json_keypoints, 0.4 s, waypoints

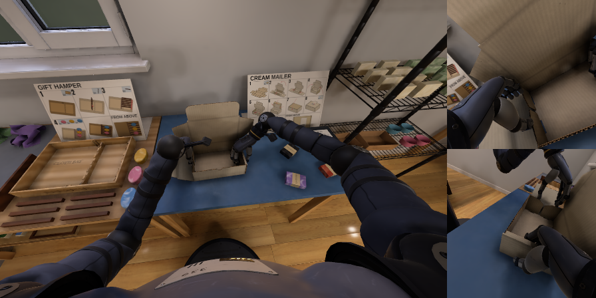R 491 -124 20, -33 2 -94, -9 99 5, 13, tips 17 32 124, 21 59 124, 4 61 124, -11 63 120, -28 59 109. L 505 101 85, 1 -8 -100, -99 -11 0, 61, tips 15 -9 125, 21 -85 125, 4 -85 126, -12 -85 121, -27 -87 110. Base. Head -5 52. Camera 118 -6 610, 62 -5 -79, -9 -100 0
{"right": {"points": [531.1, -125.9, 133.2, 492.5, -139.8, 19.2, 489.7, -107.4, 20.9], "thumb": [16.6, 32.4, 124.3], "index": [20.9, 58.7, 124.4], "middle": [3.8, 61.3, 124.4], "ring": [-11.0, 62.6, 119.8], "little": [-28.0, 59.0, 109.4]}, "left": {"points": [503.8, 110.5, 204.8, 464.9, 96.9, 85.1, 545.1, 105.9, 85.2], "thumb": [15.1, -9.2, 124.5], "index": [21.0, -84.8, 124.9], "middle": [3.9, -85.0, 125.5], "ring": [-12.3, -84.9, 121.5], "little": [-27.3, -87.1, 109.6]}, "base": [0.0, 0.0, 0.000], "head": [-0.088, 0.909]}

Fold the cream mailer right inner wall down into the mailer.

{"right": {"points": [507.6, -118.4, 135.4, 490.1, -145.4, 17.4, 486.6, -98.4, 16.6], "thumb": [14.6, 26.4, 124.3], "index": [20.9, 66.7, 125.4], "middle": [3.9, 68.5, 125.7], "ring": [-13.3, 69.2, 121.5], "little": [-27.5, 69.9, 109.4]}, "left": {"points": [504.4, 109.4, 187.5, 462.9, 97.0, 68.2, 545.3, 106.1, 67.3], "thumb": [15.0, -5.5, 124.5], "index": [21.0, -80.8, 124.9], "middle": [3.9, -85.8, 125.6], "ring": [-12.3, -84.7, 121.4], "little": [-27.2, -87.1, 109.6]}}
